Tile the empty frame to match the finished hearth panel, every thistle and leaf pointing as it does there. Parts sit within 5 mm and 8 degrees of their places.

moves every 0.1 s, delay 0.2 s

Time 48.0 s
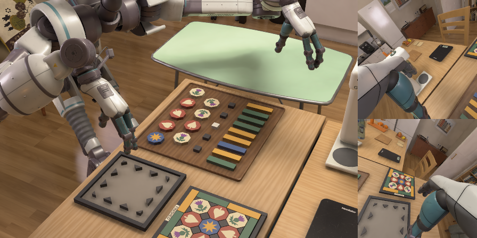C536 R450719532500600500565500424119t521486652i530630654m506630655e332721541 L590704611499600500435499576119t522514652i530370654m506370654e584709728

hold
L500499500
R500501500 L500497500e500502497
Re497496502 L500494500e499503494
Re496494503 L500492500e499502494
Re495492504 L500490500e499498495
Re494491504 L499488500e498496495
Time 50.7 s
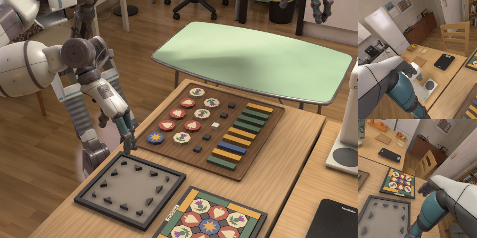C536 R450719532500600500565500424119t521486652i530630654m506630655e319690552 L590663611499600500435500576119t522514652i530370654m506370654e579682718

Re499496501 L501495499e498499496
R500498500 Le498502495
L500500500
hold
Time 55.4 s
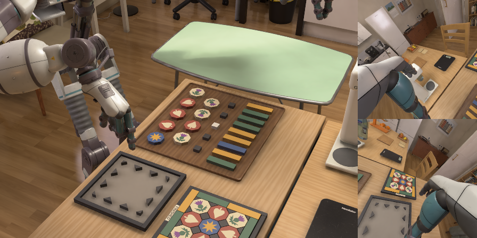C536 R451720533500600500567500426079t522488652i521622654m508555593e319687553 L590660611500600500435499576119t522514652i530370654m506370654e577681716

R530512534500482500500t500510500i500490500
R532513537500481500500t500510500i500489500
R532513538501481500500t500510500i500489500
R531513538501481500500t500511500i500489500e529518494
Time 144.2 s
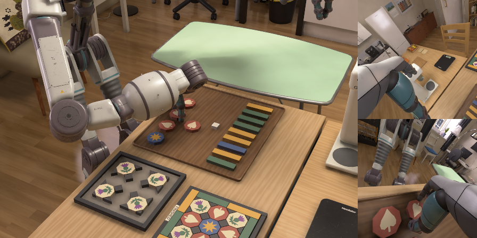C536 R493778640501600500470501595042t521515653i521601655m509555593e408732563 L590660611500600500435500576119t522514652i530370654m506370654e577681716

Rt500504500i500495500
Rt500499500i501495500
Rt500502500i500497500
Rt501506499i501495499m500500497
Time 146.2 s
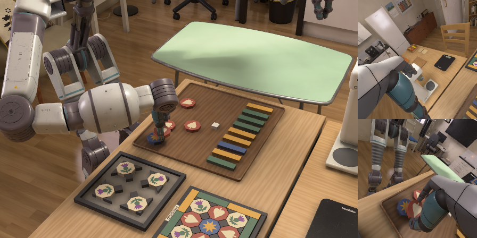C536 R479768601501600501507499600034t522520653i522594655m509556578e373719550 L590660611500600500435500576119t522514652i530370654m506370654e577681716

R482500446500515500500
R482501448500515500500
R482501448500514500500
R484502452499512500500e476486499
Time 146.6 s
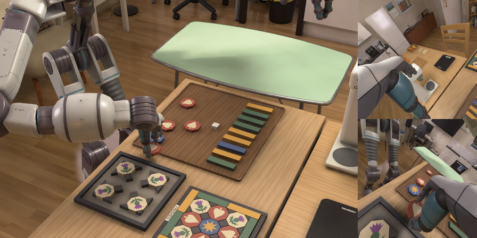C536 R470768575501600501531499595034t522520653i522594655m509556578e357714549 L590660611500600500435500576119t522514652i530370654m506370654e577681716

R486505460499510500500
R491507473499507500500
R496507488
R499505499500501500500
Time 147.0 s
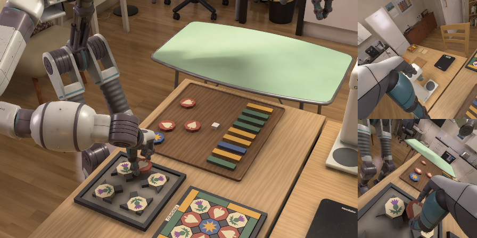C536 R464770556501600500546499589034t522520653i522594655m509556578e347709549 L590660611500600500435500576119t522514652i530370654m506370654e577681716

hold
R500500500
hold
hold
R501501500499501501500
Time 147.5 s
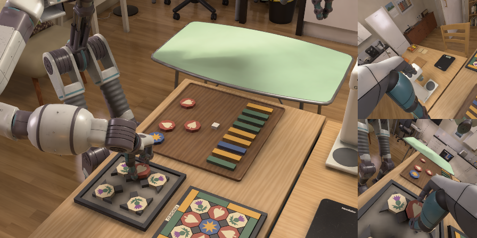C536 R463771554501600500548499588034t522520653i522594655m509556578e345709550 L590660611500600500435499576119t522514652i530370654m506370654e577681716

R501502500
R500503500
R499504500500501500500
R500506500
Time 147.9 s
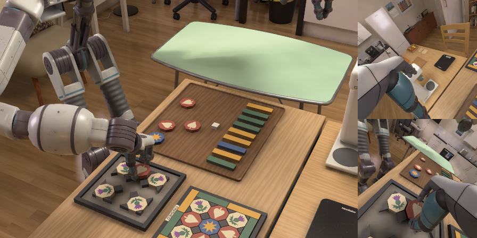C536 R463772554500600500549500587034t522520653i522594655m509556578e346709550 L590660611500600500435499576119t522514652i530370654m506370654e577681716

R500508500
R500508501
R500507501
R500504500
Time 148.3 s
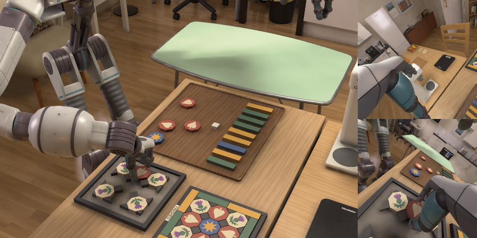C536 R463775554500600500549500587034t522520653i522594655m509556578e346710550 L590660611500600500435500576119t522514652i530370654m506370654e577681716

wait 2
Rt500505500i500495500
Rt500501500i500499500
Rt500499500i500501500
hold
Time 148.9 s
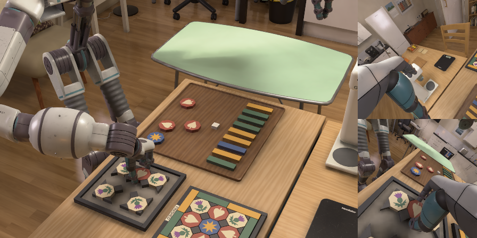C536 R463776554500600500549500587036t521519654i521595655m509556578e346711551 L590660611500600500435499576119t522514652i530370654m506370654e577681716

Rt500499500i500501500
Rt500499500i500501500
Rt500495500i500505500m500500501
Rt500496500m500499507
Rt500498500m500498509
Rm500498509
Rm500500507
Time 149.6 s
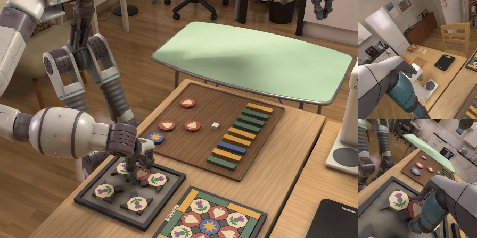C536 R463776554500600500549500587042t521515654i521600655m509555583e346711551 L590660611500600500435499576119t522514652i530370654m506370654e577681716

Rm500501505
hold
hold
R500497500
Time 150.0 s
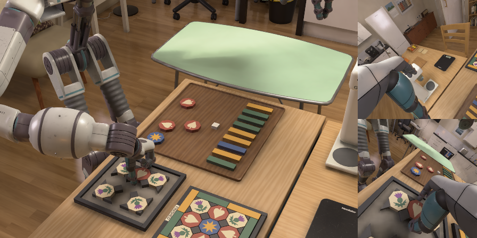C536 R463776554500600500549500587042t521515653i521601655m509554592e346711551 L590660611500600500435499576119t522514652i530370654m506370654e577681716

R500494501m500500501
R502489503
R506485509
R515486523
